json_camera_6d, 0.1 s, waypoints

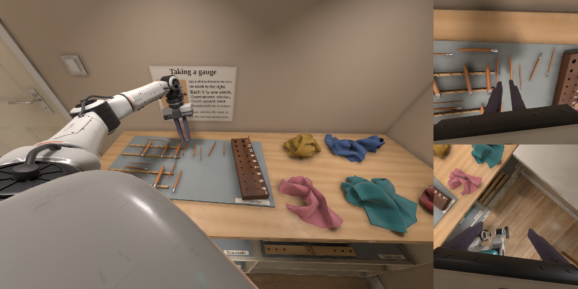R 344 241 49, 7 66 75, 51 62 -60, 128. L -152 -27 719, 15 86 49, 99 -16 -2, 20. Base. Head 42 41. Camera 544, 0 -75 -66
{"right": {"position": [0.344, 0.241, 0.049], "rotation": [0.859, -0.423, 0.287, 0.506, 0.624, -0.595], "gripper": 0.128}, "left": {"position": [-0.152, -0.027, 0.719], "rotation": [-0.064, -0.482, 0.874, 0.986, -0.163, -0.018], "gripper": 0.020}, "base": [0.000, 0.000, 0.000], "head": [0.740, 0.719]}

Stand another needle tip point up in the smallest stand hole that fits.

{"right": {"position": [0.344, 0.242, 0.048], "rotation": [0.856, -0.426, 0.293, 0.512, 0.617, -0.598], "gripper": 0.128}, "left": {"position": [-0.165, -0.018, 0.727], "rotation": [0.039, -0.514, 0.857, 0.998, -0.017, -0.055], "gripper": 0.020}, "base": [0.000, 0.000, 0.000], "head": [0.738, 0.720]}
